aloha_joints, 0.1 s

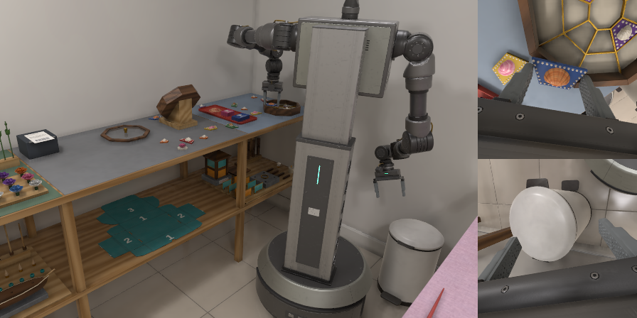R joints 0 13 -23 70 -45 -88 73, 259 -278 534, -29 -31 -90, 8 93 -35, 110. L joints 81 60 -102 103 -71 -8 -40, 451 430 847, 0 0 -100, 14 -99 0, 66. Torso joints 765. Base. Camera -1550 -255 1423, 84 37 -40, 41 -91 3
[1.418, 1.043, -1.788, 1.795, -1.245, -0.147, -0.691, 0.60, 0.008, 0.227, -0.407, 1.224, -0.778, -1.535, 1.279, 1.00, 0.765, 0.000, 0.000, 0.000]

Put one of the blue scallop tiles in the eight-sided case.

[1.403, 0.985, -1.747, 1.616, -1.257, -0.101, -0.464, 0.57, 0.008, 0.227, -0.407, 1.223, -0.777, -1.535, 1.279, 1.00, 0.765, 0.000, 0.000, 0.000]
